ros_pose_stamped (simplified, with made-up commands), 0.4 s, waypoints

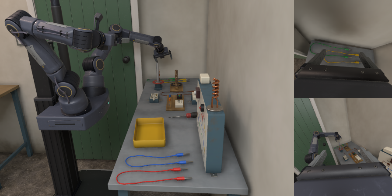R 329 -203 486, 32 94 -13, 94 -33 -12, 110. L 492 680 193, 18 65 -74, 97 0 24, 110. Base. Camera 612 -1310 625, -13 93 -36, 99 12 -5
right_pose: {position: {x: 0.3290, y: -0.2028, z: 0.4862}, orientation: {x: -0.635, y: -0.401, z: -0.513, w: 0.415}}
right_gripper: {position: 0.1100}
left_pose: {position: {x: 0.4920, y: 0.6796, z: 0.1927}, orientation: {x: -0.629, y: -0.689, z: -0.322, w: 0.163}}
left_gripper: {position: 0.1100}
base: {forward: 0.0000, left: 0.0000, turn_left: 0.000}

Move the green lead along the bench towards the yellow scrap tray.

right_pose: {position: {x: 0.3291, y: -0.2027, z: 0.4862}, orientation: {x: -0.635, y: -0.401, z: -0.514, w: 0.415}}
left_pose: {position: {x: 0.4196, y: 0.6914, z: 0.1259}, orientation: {x: -0.512, y: -0.827, z: -0.157, w: 0.169}}
